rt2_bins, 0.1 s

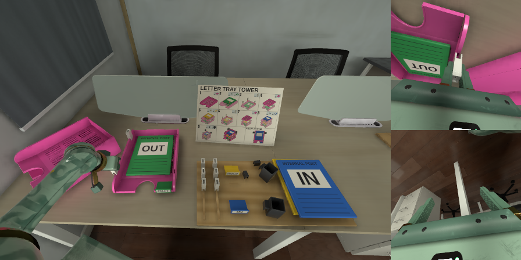R 169 -326 725, 41 0 -91, -2 100 -1, 110. L 362 467 841, 41 17 -90, -37 93 1, 15. Base. Head 20 44. Camera 134 28 1403, 68 25 -69, 34 -94 0

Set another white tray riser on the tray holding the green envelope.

0 128 128 128 128 128 128 0 128 128 123 127 129 128 255 128 128 128 128 128
